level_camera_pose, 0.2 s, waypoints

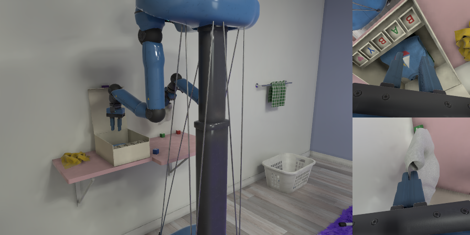R -82 271 1737, -36 81 47, 49 59 -65, 2. L -356 359 1414, -5 100 6, -99 -6 14, 30. Base. Camera 556, 0 21 98, 100 1 0
R480568684464581547549559435002 L411590604495600506401494514030 B500500500

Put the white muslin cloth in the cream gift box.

R479567683465581546549558435003 L411590603495600507401494515030 B502524500
